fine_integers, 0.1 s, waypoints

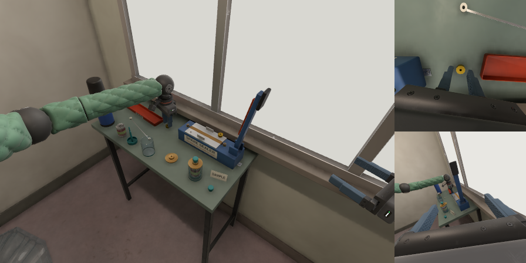R 655 -392 991, 59 80 -7, 80 -59 -5, 110. L 937 274 743, 0 0 -100, 50 86 0, 33. Camera 198 -157 1408, 71 26 -65, 36 -93 1
65483,-39162,99144,-17360,-8218,-15729,11000,93711,27422,74275,-8197,-30283,36,3282

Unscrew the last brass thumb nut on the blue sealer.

65398,-39215,99179,-17366,-8229,-15734,11000,93147,26431,78944,-14526,-27850,21,3282
